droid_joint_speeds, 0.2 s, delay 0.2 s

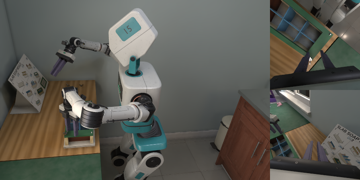R joints 92 71 -70 103 -74 62 -12, 552 -247 286, 54 54 -64, 71 -71 0, 18. L joints 112 32 -109 108 -75 78 -62, 420 120 110, 1 0 -100, -73 68 0, 49. Torso joints 325. Base. Camera 291 1126 1004, -17 -84 -52, -98 16 7

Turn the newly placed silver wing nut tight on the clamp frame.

[0.00, 0.00, 0.00, 0.00, 0.00, 0.00, 0.00, 0.86, 0.12, 0.13, -0.18, 0.03, 0.01, -0.09, 0.23, 0.62, 0.000, 0.000, 0.000, 0.00]
